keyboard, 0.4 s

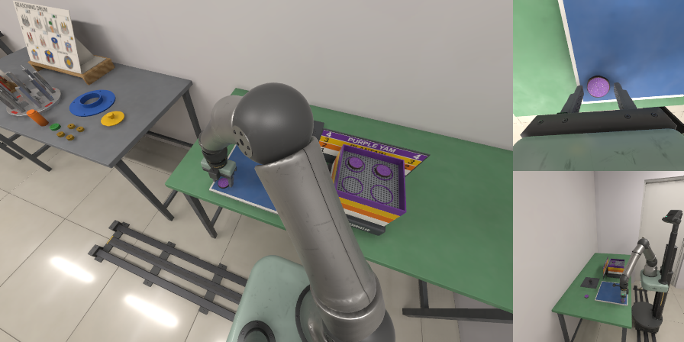R -128 652 400, 0 100 0, 94 0 -35, 57. Base. Camera 687, 0 83 56, 100 0 0

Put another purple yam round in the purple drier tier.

> f6
